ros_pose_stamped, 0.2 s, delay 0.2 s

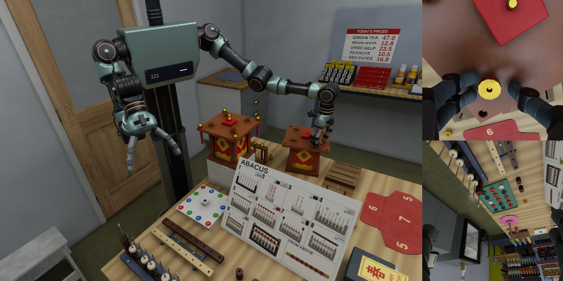R 541 -238 398, 56 0 -83, 0 100 0, 126, tips 0 -75 146, 12 74 147, -12 74 147. L 576 511 194, 0 1 -100, -1 100 1, 34, tips 0 26 145, 12 -25 147, -12 -26 146. Base. Camera 1142 -350 795, -76 39 -52, 50 86 -8
right_pose: {position: {x: 0.5412, y: -0.2381, z: 0.3978}, orientation: {x: 0.000, y: 0.956, z: -0.001, w: 0.295}}
right_gripper: {position: 0.1261}
right_thumb: {thumb_x: 0.0000, thumb_y: -0.0749, thumb_z: 0.1456}
right_index: {index_x: 0.0115, index_y: 0.0737, index_z: 0.1467}
right_middle: {middle_x: -0.0115, middle_y: 0.0737, middle_z: 0.1467}
left_pose: {position: {x: 0.5756, y: 0.5105, z: 0.1941}, orientation: {x: -0.006, y: 1.000, z: 0.003, w: 0.001}}
left_gripper: {position: 0.0340}
left_thumb: {thumb_x: 0.0000, thumb_y: 0.0260, thumb_z: 0.1453}
left_index: {index_x: 0.0115, index_y: -0.0247, index_z: 0.1466}
left_middle: {middle_x: -0.0115, middle_y: -0.0256, middle_z: 0.1462}
base: {forward: 0.0000, left: 0.0000, turn_left: 0.000}

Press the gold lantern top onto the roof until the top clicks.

right_pose: {position: {x: 0.5410, y: -0.2382, z: 0.3980}, orientation: {x: 0.000, y: 0.955, z: -0.001, w: 0.295}}
right_index: {index_x: 0.0115, index_y: 0.0736, index_z: 0.1468}
right_middle: {middle_x: -0.0115, middle_y: 0.0736, middle_z: 0.1468}
left_pose: {position: {x: 0.5747, y: 0.5100, z: 0.1950}, orientation: {x: -0.010, y: 1.000, z: 0.003, w: 0.001}}
left_gripper: {position: 0.0109}
left_thumb: {thumb_x: 0.0000, thumb_y: 0.0140, thumb_z: 0.1453}
left_index: {index_x: 0.0115, index_y: -0.0126, index_z: 0.1466}
left_middle: {middle_x: -0.0115, middle_y: -0.0138, middle_z: 0.1462}
